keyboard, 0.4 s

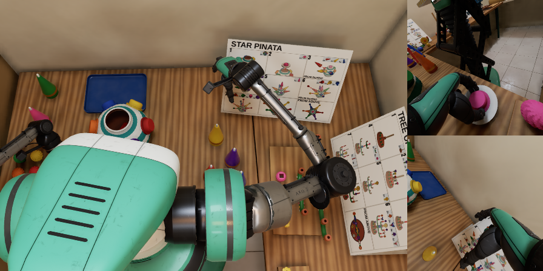R 59 1010 594, 1 100 0, -36 0 93, 96, tips 15 -12 123, 23 106 124, 6 106 125, -10 40 66, -21 39 60. L -484 1281 366, -17 95 -26, -84 0 55, 45, tips 15 -16 124, 24 -75 125, 6 -77 125, -10 -40 66, -21 -39 59. Base. Camera 1312, 0 92 38, 100 0 0

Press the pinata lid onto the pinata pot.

L> x20 thumb 2 -26 -6 index -1 14 -3 middle 0 12 -3 ring 0 -1 -4 little 1 0 -4
